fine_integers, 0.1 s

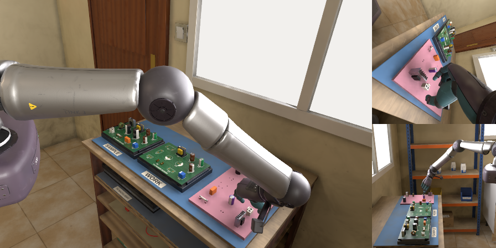R 679 -124 859, 46 17 -87, -34 94 0, 29, tips 15 16 124, 15 77 125, 6 44 74, -10 40 66, -21 39 59. Camera 215 -527 1407, 43 78 -45, 89 -46 6
67884,-12407,85859,-4527,26012,1197,2907,1500,1632,12426,1528,7685,12528,636,4393,7375,-975,3999,6596,-2102,3896,5943

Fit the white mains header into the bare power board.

67925,-12321,85672,-4585,25968,1190,2227,1500,2132,12426,1528,7185,12528,637,4406,7356,-978,4004,6613,-2090,3955,5873
